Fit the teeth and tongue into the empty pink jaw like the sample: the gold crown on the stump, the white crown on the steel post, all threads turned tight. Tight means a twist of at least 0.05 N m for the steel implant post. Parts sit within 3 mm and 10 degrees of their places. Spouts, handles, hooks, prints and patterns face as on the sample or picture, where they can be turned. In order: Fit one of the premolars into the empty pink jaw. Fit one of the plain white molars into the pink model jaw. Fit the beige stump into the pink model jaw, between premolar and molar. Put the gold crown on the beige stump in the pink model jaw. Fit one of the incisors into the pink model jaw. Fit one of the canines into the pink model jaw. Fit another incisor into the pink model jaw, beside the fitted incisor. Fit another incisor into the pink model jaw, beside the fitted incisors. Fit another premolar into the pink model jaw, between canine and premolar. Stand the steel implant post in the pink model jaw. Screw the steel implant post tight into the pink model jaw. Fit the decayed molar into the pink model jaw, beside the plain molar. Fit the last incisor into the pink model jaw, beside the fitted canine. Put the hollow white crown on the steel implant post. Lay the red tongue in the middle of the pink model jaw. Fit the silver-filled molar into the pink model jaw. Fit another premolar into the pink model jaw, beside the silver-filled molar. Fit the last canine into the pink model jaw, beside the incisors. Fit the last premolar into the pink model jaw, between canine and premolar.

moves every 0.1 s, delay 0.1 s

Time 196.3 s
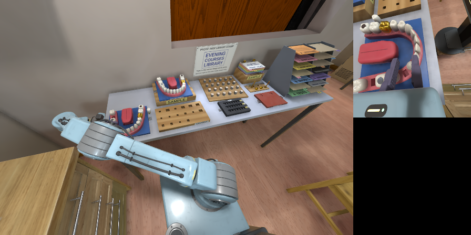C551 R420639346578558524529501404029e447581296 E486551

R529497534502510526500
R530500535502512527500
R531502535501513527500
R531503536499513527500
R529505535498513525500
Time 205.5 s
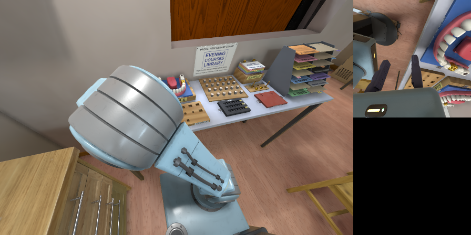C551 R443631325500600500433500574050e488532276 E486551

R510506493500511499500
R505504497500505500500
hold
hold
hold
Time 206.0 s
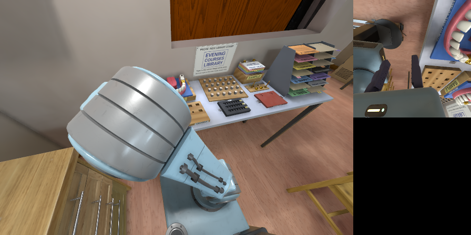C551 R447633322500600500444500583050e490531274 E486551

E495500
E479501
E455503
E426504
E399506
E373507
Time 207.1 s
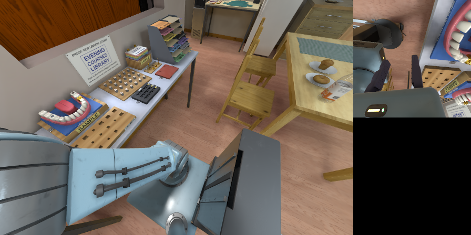C554 R398632244500600500400500504050e463530249 E432554

E343509
E358508
E379507
E405505
E434504
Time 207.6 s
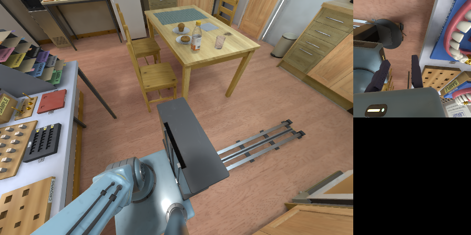C557 R425631165500600500430500429050e465530217 E384557

hold
hold
hold
hold
hold
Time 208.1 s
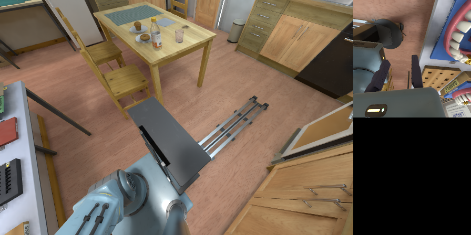C557 R443631150500600500447500415050e470529209 E371557

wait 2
R493499510500504500500e500498504
R485498521500508500500
R477496533500511499500
R471496540500513499500
R470497543501514500500
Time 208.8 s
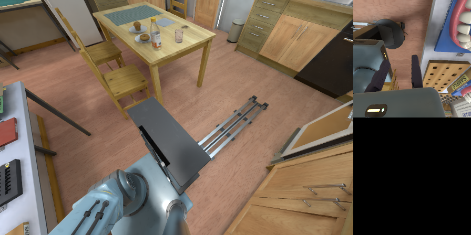C557 R437630158500600500439500421050e467527214 E371557

R470497544501514500500
R470498544500514500500
R469498544500515500500
R468498542501515500500
R466499540501515500500e482495522
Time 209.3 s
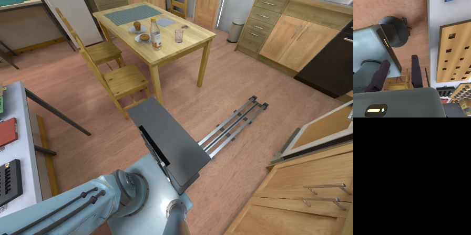C557 R421629182501600499420500440050e455520229 E371557

R462499538500515501500e486497514
R459499535500515501500e489499506
R460499535501515500500
R462499536501514500500
R465499540500513500500
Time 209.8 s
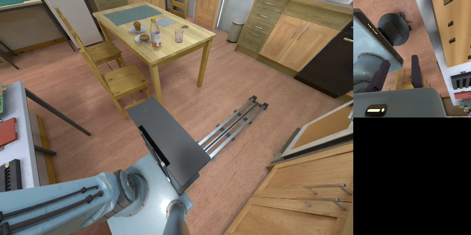C557 R400628203501600499407501464050e447519236 E371557

R468499544500513501500
R472499546501514501500
R476500547501514500500
R480500548500514500500
R483500550500514500500
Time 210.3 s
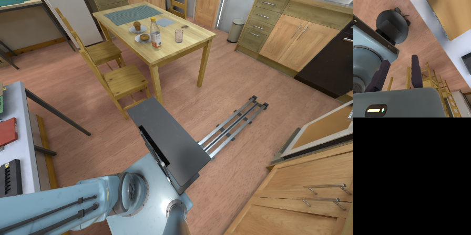C557 R384627227501600500401501489050e441519237 E371557

R483501549500514500500e484504485
R481501545501515500500e476508471
R479501541501514501500e469512468
R478501538500512501500e463515471
R476501538500512500500e457518476
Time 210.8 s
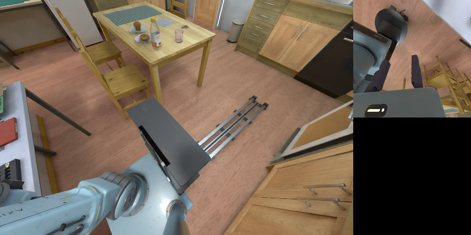C557 R374628252501600499401501516050e430522228 E371557

R474501539501513500500e454518488
R473501541501514500500e455516501
R473501544500515501500e455516510
R472502545500515501500
R472502546500515500500
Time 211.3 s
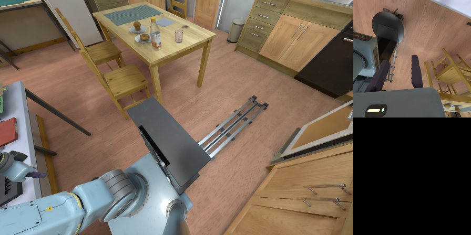C557 R361628274500600499408501540050e406531224 E371557

R472503545500515500500
R474503542501514500500
R477503538501512500500
R482503530500509501500
R488502521500507501500
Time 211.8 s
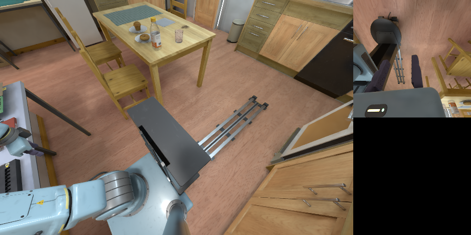C557 R347630298501600500422501562050e384543235 E371557

R494501510
hold
hold
hold
hold
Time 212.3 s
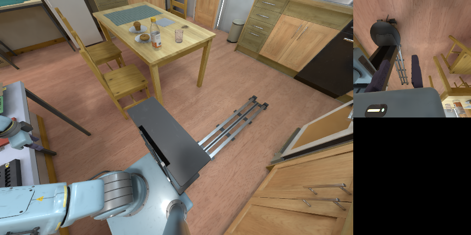C557 R343631303500600500426500567050e380546239 E371557

R502498490500493500500
R503496478500484500500
R505495466500475500500
R506496460500470500500
R508496456500467500500
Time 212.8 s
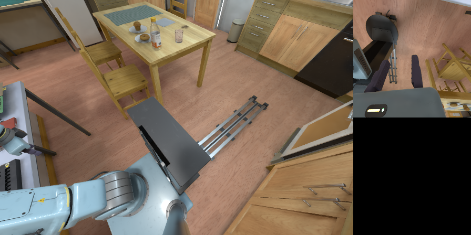C557 R345630293500600500410500544050e386541235 E371557

R509496455500466500500
R510497455500466500500
R510498456500468500500
R511498455500467500500
R512498455500467500500
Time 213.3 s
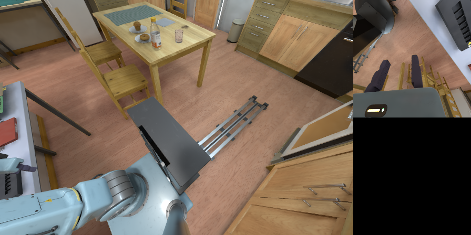C557 R350628268500600500402500483050e403531230 E371557

R513499456500467500500
R514499456500466500500
R515499457500467500500
R515500457500467500500
R515501458500467500500
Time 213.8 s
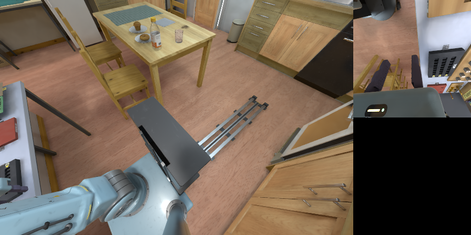C557 R357627244500600501430501428050e418525230 E371557

R516501458499467500500
R516501460499467500500
R517502461500467500500
R517502461500467500500
R517502462500467500500
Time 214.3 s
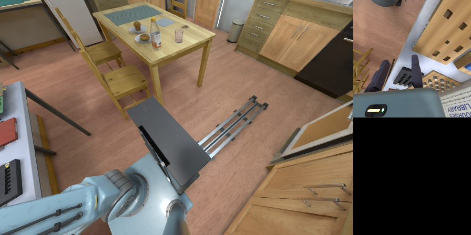C557 R366628222500600500486500401050e426522231 E371557

R517503462500467500500e508500492
R517503464500467500500
R516504466500468500500
R514504471499472500500
R511504476499478500500
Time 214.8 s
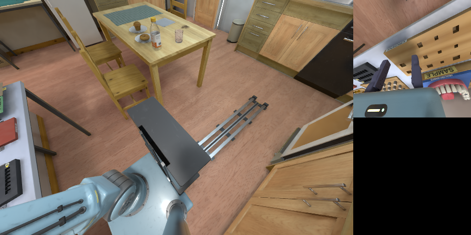C557 R375630203500600501545501411050e429522228 E371557

R508503483500484500500
R504502491500491500500
hold
hold
hold
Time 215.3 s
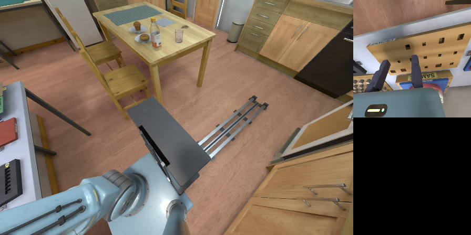C557 R378631196500600500563500422050e430523225 E371557

hold
B493500500
B482500500
B469500500
B458500500
B450500500
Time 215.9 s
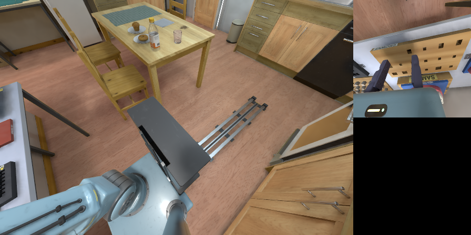C557 R378631197500600500562500422050e430523226 E371557

B442500500
B438500500
B439500500
B441500500
B446500500
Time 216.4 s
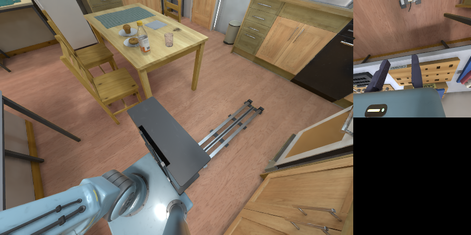C557 R378631196500600500562500422050e430523226 E371557

B454500500
B463500500
B475500500
B487500501
hold
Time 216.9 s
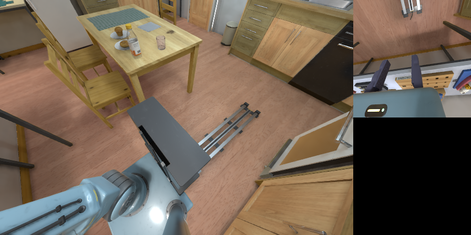C557 R377631196500600500562500422050e429523225 E371557

hold
hold
hold
hold
E501500
E511499
